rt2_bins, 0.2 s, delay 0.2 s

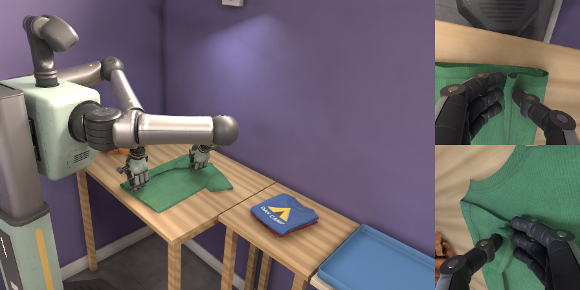R 597 -181 36, 26 53 -81, -28 -76 -59, 11, tips 0 -15 145, 23 14 147, 0 13 147, -23 14 146. L 305 -92 28, 2 19 -98, 10 98 19, 11, tips 0 15 145, 23 -13 146, 0 -13 146, -23 -14 147. Base. Camera -514 -985 788, 77 47 -43, 55 -84 6

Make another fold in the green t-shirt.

0 127 125 131 128 128 128 213 128 127 128 128 129 128 128 130 128 128 130 128 128 127 131 128 128 128 213 128 129 128 128 126 128 128 126 128 128 126 128 128 128 128
